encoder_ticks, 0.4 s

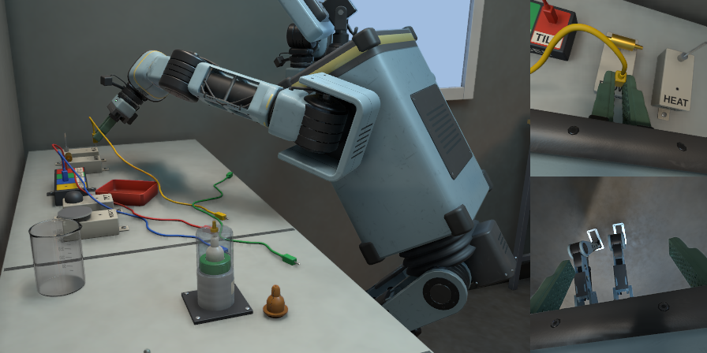R joints 138 46 -72 135 -61 102 -86, 322 -174 1019, 0 0 -100, 0 -100 0, 110. L joints 138 6 -119 50 -104 82 -84, 751 206 962, 44 53 -73, 78 -62 1, 10. Torso joints 339. Base. Camera -346 1221 1273, 47 -83 -29, -87 -49 1
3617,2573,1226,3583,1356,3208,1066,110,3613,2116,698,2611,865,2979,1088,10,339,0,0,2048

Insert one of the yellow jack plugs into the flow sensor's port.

3617,2573,1226,3583,1356,3208,1066,110,3602,2113,683,2607,844,2964,1085,0,339,0,0,2048
